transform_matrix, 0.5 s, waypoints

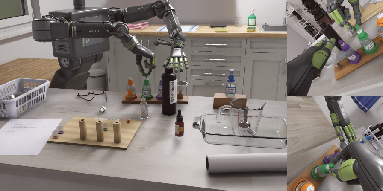R 534 -137 131, 0 3 -100, 66 75 2, 2, tips 15 35 125, 15 60 126, 7 44 72, -10 41 64, -21 39 58. L 600 -10 92, 16 -27 -95, -46 83 -31, 29, tips 56 -104 74, 27 -143 97, 5 -153 102, -17 -145 97, -40 -122 85. Base. Camera 1344 -1300 512, -55 77 -32, 82 57 -3
right matrix: -0.749 0.662 0.003 0.534 0.662 0.749 0.029 -0.137 0.018 0.024 -1.000 0.131; gripper: 0.002; thumb: 0.015 0.035 0.125; index: 0.015 0.060 0.126; middle: 0.007 0.044 0.072; ring: -0.010 0.041 0.064; little: -0.021 0.039 0.058
left matrix: -0.873 -0.462 0.156 0.600 -0.488 0.831 -0.267 -0.010 -0.006 -0.310 -0.951 0.092; gripper: 0.029; thumb: 0.056 -0.104 0.074; index: 0.027 -0.143 0.097; middle: 0.005 -0.153 0.102; ring: -0.017 -0.145 0.097; little: -0.040 -0.122 0.085
base: 0.000 0.000 0.000

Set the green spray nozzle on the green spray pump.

right matrix: -0.749 0.662 0.002 0.534 0.662 0.749 0.029 -0.137 0.018 0.023 -1.000 0.131; gripper: 0.013; thumb: 0.015 0.027 0.124; index: 0.014 0.067 0.125; middle: 0.007 0.044 0.074; ring: -0.010 0.041 0.065; little: -0.021 0.039 0.059
left matrix: -0.873 -0.462 0.156 0.600 -0.488 0.831 -0.267 -0.010 -0.006 -0.309 -0.951 0.092; gripper: 0.030; thumb: 0.056 -0.103 0.074; index: 0.026 -0.143 0.097; middle: 0.004 -0.153 0.102; ring: -0.017 -0.144 0.098
